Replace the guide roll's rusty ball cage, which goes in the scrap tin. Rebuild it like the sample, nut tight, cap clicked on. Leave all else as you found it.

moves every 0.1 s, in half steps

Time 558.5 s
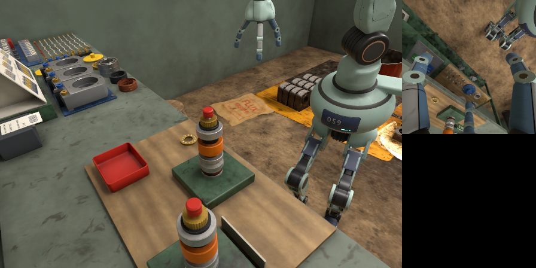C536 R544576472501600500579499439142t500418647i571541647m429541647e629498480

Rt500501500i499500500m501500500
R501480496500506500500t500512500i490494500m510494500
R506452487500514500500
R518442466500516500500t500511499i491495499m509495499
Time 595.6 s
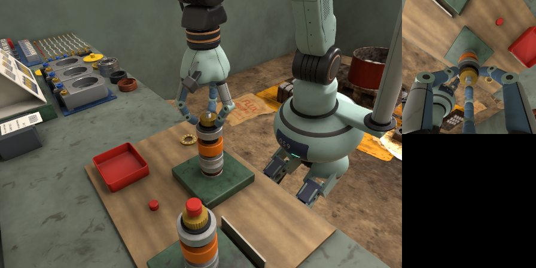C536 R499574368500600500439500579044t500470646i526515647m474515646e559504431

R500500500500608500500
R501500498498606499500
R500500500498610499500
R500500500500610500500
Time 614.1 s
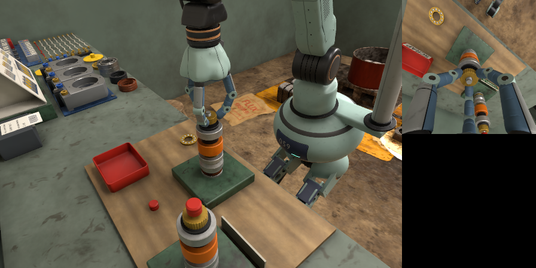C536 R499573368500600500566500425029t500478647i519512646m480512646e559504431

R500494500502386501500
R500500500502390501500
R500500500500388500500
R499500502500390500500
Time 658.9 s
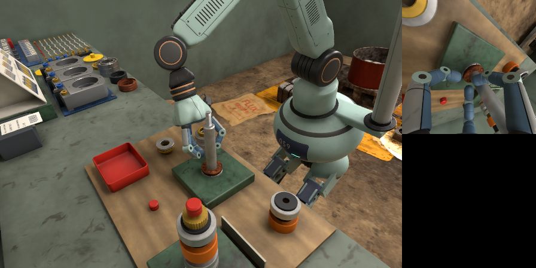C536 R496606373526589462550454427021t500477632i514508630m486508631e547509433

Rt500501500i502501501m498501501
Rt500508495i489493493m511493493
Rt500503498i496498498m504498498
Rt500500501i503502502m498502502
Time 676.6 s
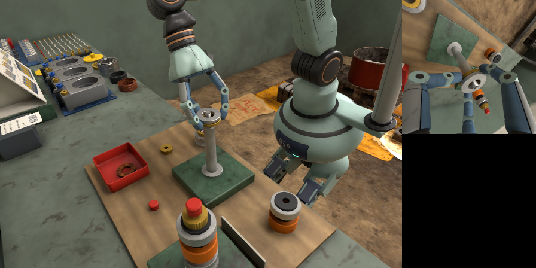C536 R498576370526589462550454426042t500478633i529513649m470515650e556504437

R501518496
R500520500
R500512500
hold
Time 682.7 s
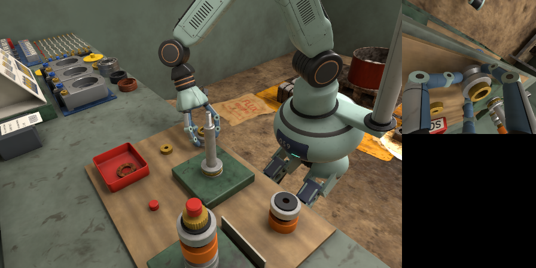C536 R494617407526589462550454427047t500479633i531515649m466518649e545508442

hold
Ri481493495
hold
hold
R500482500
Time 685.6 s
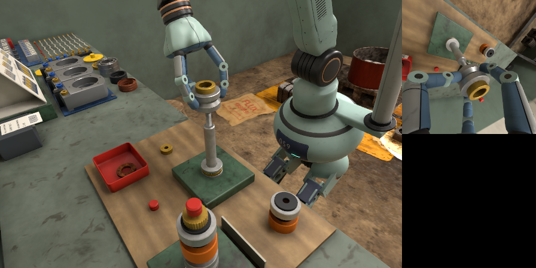C536 R498563370526589462550454426047t500477634i531513650m466515650e557503437

R503546499
R502552501
R502544501
R501534503
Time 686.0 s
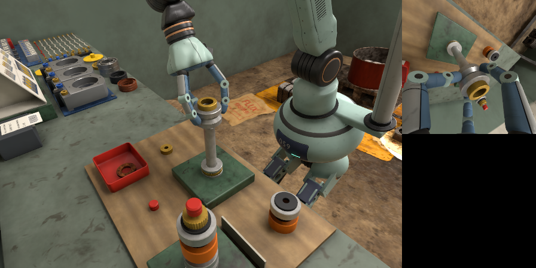C536 R498572370526589462550454426047t500477634i531513650m466515650e556504437

R501522503
R499510502
hold
hold
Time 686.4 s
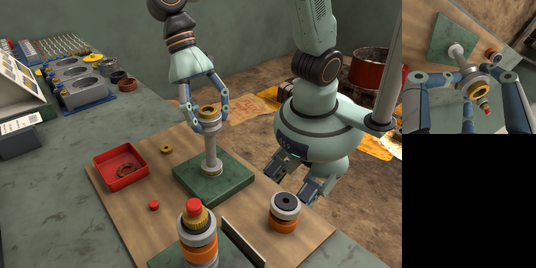C536 R498577370526589462550454426047t500477634i531513650m466515650e556504437

hold
R500514500
R500532500
R500540500
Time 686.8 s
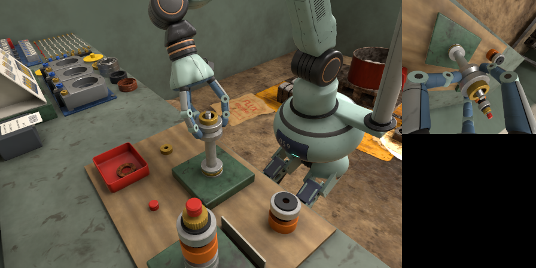C536 R498582370526589462550454426047t500477634i531513650m466515650e555504436

R499538502
R499548502
R499560502
R500566500
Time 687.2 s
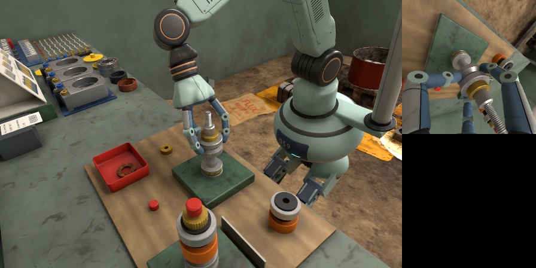C536 R498594370526589462550454426047t500477634i531513650m466515650e552506435

R502562501
R501548503
R499528502
R499510502
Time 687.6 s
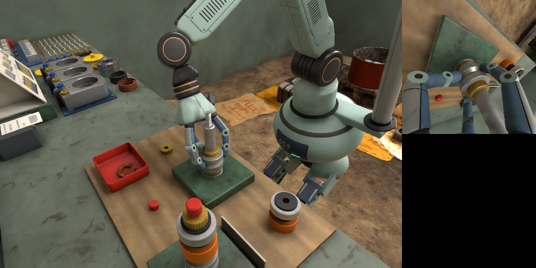C536 R498603370526589462550454426047t500477634i531513650m466515650e549508433

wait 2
R500498500
Rt500499500i505504500m496503500
Rt500499500i521512499m483510499
Rt500501500i522513499m478513498
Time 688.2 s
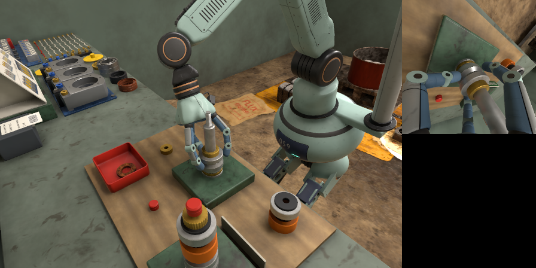C536 R498603370526589462549454426061t500476634i541519650m459520650e549508433

R500502500t500501500i519511499m483510499
R500504500500498500500i502501500m499500500
Ri494496501m508495501
Ri491495501m510494501
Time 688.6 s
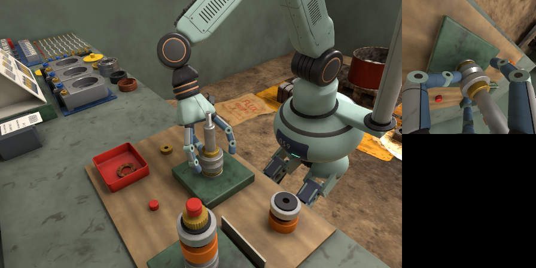C536 R498604370526589462550454427070t500476634i548523650m453523650e548508433

hold
Ri496498500m504498500
hold
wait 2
R499486502503500503500
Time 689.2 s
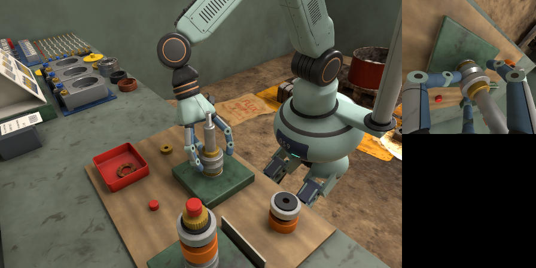C536 R498604370526589462550454427063t500476634i543520650m458521650e548508433

R496468505509500505500
R497444503516500510500
R500426500520500515500i500502499m500501499
R503414497523500518500i499503498m500503498
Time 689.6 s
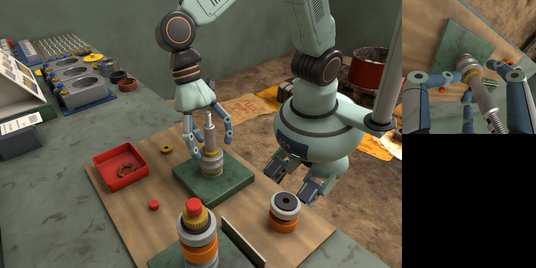C536 R498593371519594472553466422062t500477634i543520650m458521650e554505434

R503416497524500517500i500503498m500503498
R501426496523500514500i500502498m500503498
R501444498517500512500i500502498
R501468498510500508500
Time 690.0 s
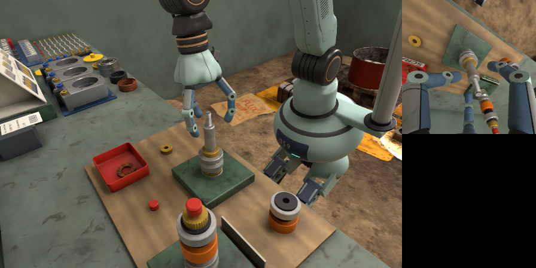C536 R498577371508599487556484418063t500477634i542523647m458524648e558503434

Rm499501499
hold
hold
R500500500
Rt500493506i505503501m496502501
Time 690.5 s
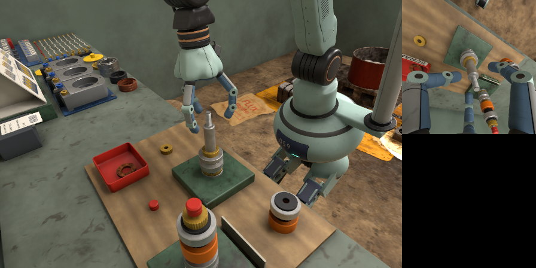C536 R498576371507599489556487418064t500477634i542524647m458524647e559503434

Rt500474514i514508502m487508502
Rt500454514i523513501m477513501
Rt500453507i524514499m476514499
Ri517510498m483510498
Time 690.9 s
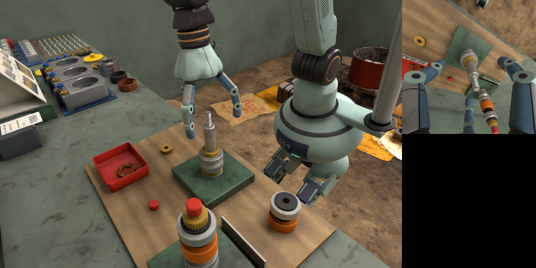C536 R498576371507599489556487418123t500435649i562536648m437536649e559503434

Rt500483497
Rt500492498
Rt500496499
hold
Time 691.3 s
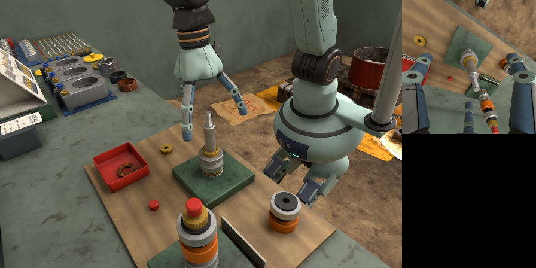C536 R498576371507599489556487418142t500418646i571541647m429541647e559503434

hold
R504466495t500506501i495497500m505497500
R510434489502500501500t500513500i490494500m510494500
R528430474505500504500i490494500
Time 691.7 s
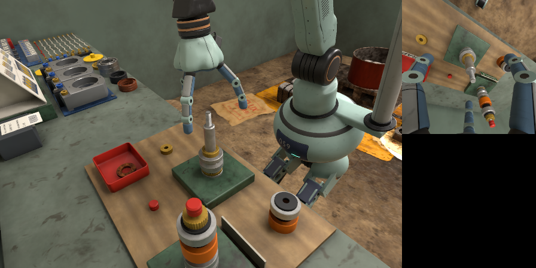C536 R498571370507599489556487418142t500421647i568539647m432539647e559503434

R546448457505500504500t500509499i491495499m509495499
R562478441504500501500t500506500i491495500m509495500
R569508433504500501500t500505500i490494500m510495500
R570526431504500501500t500505500i490494500m510494500
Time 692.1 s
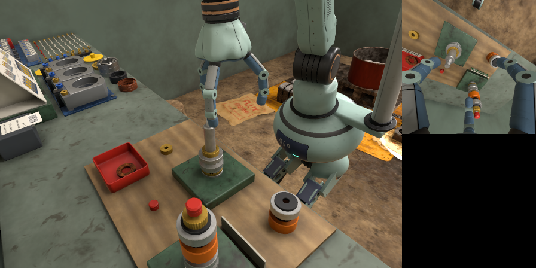C536 R509562360505600493556491418115t500434647i556532647m444532647e561503431

R570532431503500503500t500506500i490494500m510494500
R567538434t500507500i491495500m509494500
R565544438502500501500t500508500i496498500m504498500
R560558442504500501500t500508500i497498500m504498500
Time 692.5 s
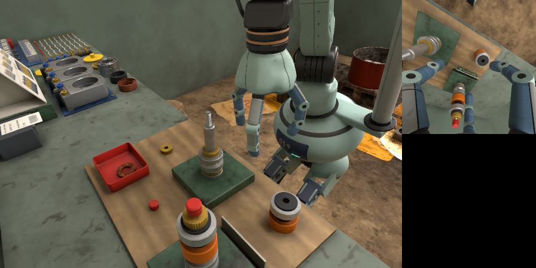C536 R525571344503600496556495417091t500442647i544526647m456526647e563505424

R551572450503500503500t500509500i498499500
R537582464504500501500t500507500i485491498m515491498
R527588475504500501500t500501500i499499500m501499500
R516584484t500510499i489493498m511493498
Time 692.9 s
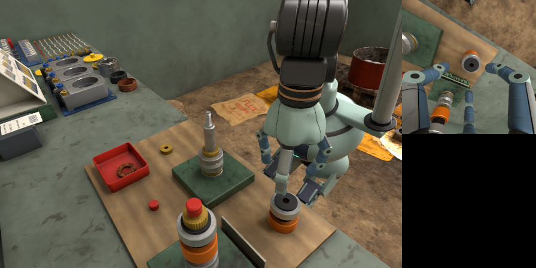C536 R534588335501600500556499417072t500451647i536521646m464521646e563509416

R507570492501500503500t500501500i506504501m494504501
R503538499m495503500
hold
Rt500498500
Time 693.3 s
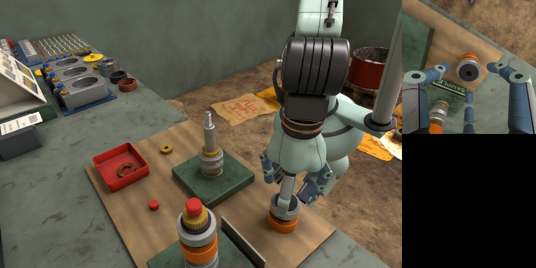C536 R535598334499600500556501417077t500453647i540523647m460523647e562511413

hold
Rt500499500
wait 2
R500526500t500505500i496497499m504497500
R501552498
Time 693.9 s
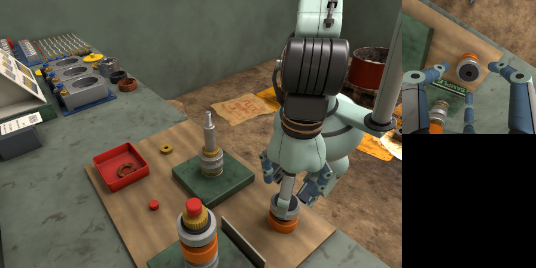C536 R535598334499600500556500417081t500451647i542524647m458524646e562511413

R501564498t500505500i496497500m504497500
R500562500t500505500i496498500m504498500
R499552502t500505500i496498500m504498500
R499538502t500505500i496498500m504498500
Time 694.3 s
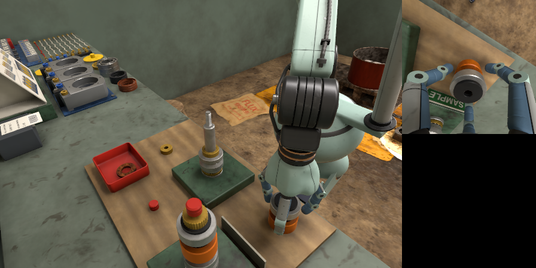C536 R535612334500600500556500417069t500458647i537521647m463521646e561514409

R500518500t500505500i496498500m504498500
Rt500505500i496498500m504498500
Rt500505500i496498500m504498500
Rt500505500i496498500m504498500
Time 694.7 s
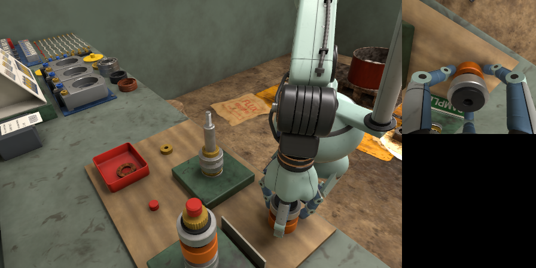C536 R535615334500600500556500417058t500464647i532519646m467519647e560515408

Rt500500499i496498500m504498500
Rt500499500i496498500m499500500
Rt500505499i496497499m505497499
Rt500515496i486492495m515491495
Rt500523492i477486489m526485489
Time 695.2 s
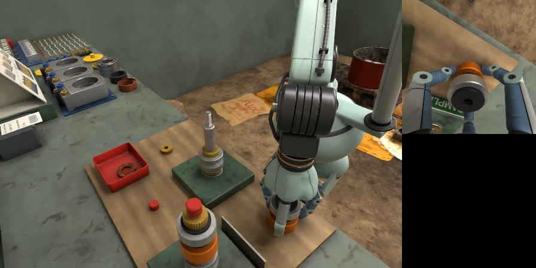C536 R535615334500600500556500417053t500465647i529517646m469518647e560515408

Rt500524491i474485487m528484487
R500496500
R500476500
R497452501i474485488
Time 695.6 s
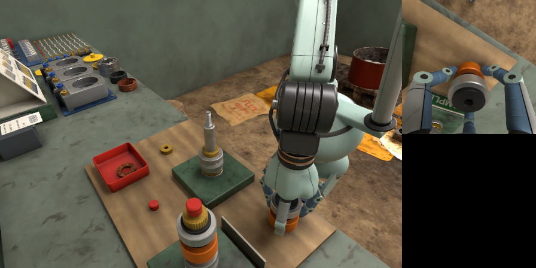C536 R535612334500600500556500417051t500467646i529517646m470518646e560514409

R494424504
R490402509
R484396516
R475400523
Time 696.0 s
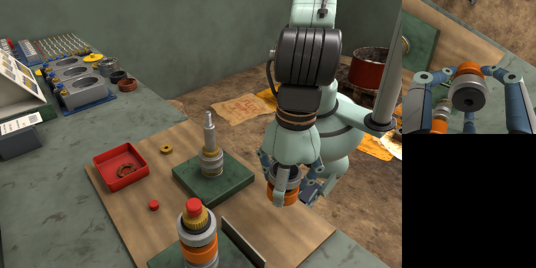C536 R532593337499600500556500417051t500467646i529517646m470518646e562510415

R466404531
R459410539
R451418545m526483488
R444424553
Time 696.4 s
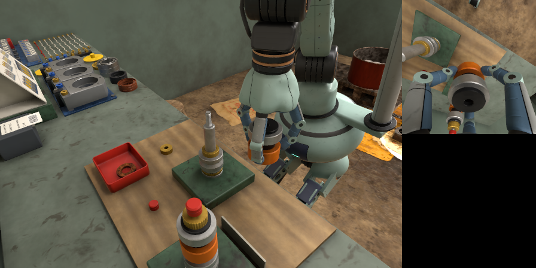C536 R522574346500600500556500417051t500467646i529517646m470518646e562506422

R438436557
R435444560
R433452562
R435462560
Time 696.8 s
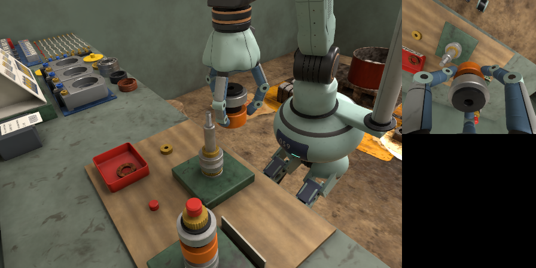C536 R510564357500600500556500417051t500467646i528517646m470518646e561504428

R442468554
R453476545
R470494528t500522492m526482488
R485508514
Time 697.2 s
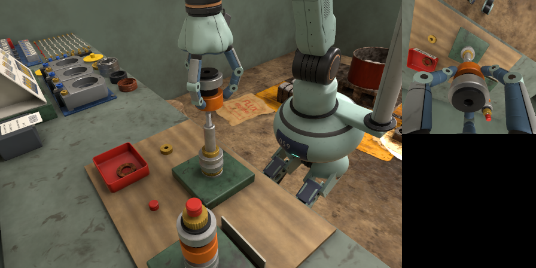C536 R500560367500600499556499417051t500467646i528517646m470518646e559504431

R494508506
R499502502
hold
hold
hold
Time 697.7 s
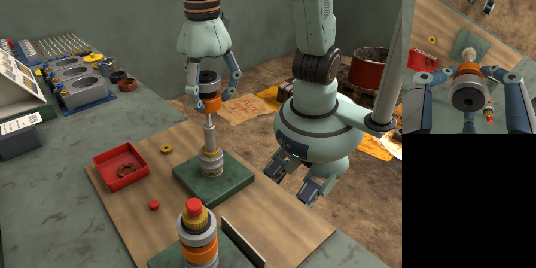C536 R499562368500600500556500417051t500467646i528517646m470517646e559504431

R501520503
R503544505
R501550503
R499542502
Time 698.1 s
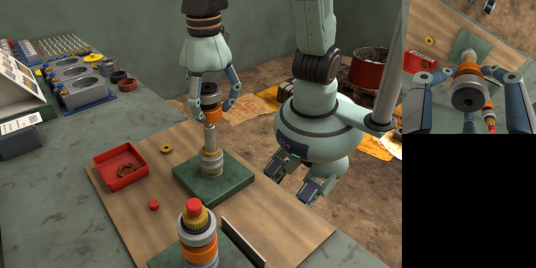C536 R500568368500600500556500417051t500467646i528517646m470517646e559504431

R500532500
R502522501
R502510501
hold
